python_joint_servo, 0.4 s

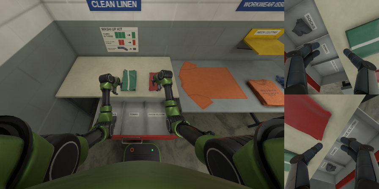R joints -6 22 86 19 -73 152, 652 -127 972, -1 0 -100, -82 -57 0, 46, tips 0 -32 145, 12 31 147, -12 31 147. L joints 5 16 95 21 -77 149, 617 228 969, -1 0 -100, 89 -47 -1, 61, tips 0 40 145, 12 -39 147, -12 -38 147. Torso joints 715. Base. Camera 105 1 1707, 53 0 -85, 1 -100 0
right.servo_j([-0.103, 0.393, 1.499, 0.333, -1.277, 2.646])
right.gripper.move(0.046)
right.move_thumb(0.000, -0.032, 0.145)
right.move_index(0.012, 0.031, 0.147)
right.move_middle(-0.012, 0.031, 0.147)
left.servo_j([0.085, 0.283, 1.652, 0.364, -1.340, 2.600])
left.gripper.move(0.061)
left.move_thumb(0.000, 0.040, 0.145)
left.move_index(0.012, -0.039, 0.147)
left.move_middle(-0.012, -0.038, 0.147)
torso.move(0.715)
base.move(0.000, 0.000, 0.000)

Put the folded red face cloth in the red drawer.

right.servo_j([-0.125, 0.553, 1.233, 0.145, -1.101, 2.919])
right.move_index(0.012, 0.031, 0.146)
right.move_middle(-0.012, 0.031, 0.146)
left.servo_j([-0.007, 0.429, 1.434, 0.228, -1.199, 2.802])
left.gripper.move(0.062)
left.move_index(0.012, -0.038, 0.147)
